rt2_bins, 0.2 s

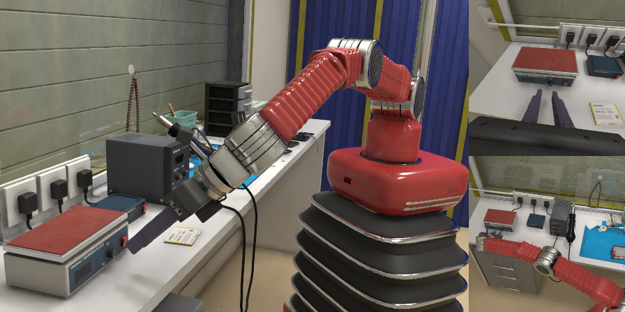R 306 -819 64, -42 -57 -70, -74 67 -10, 26. Camera 1060 -1001 424, -87 41 -25, 42 91 4

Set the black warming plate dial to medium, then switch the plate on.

0 118 121 118 133 132 128 203
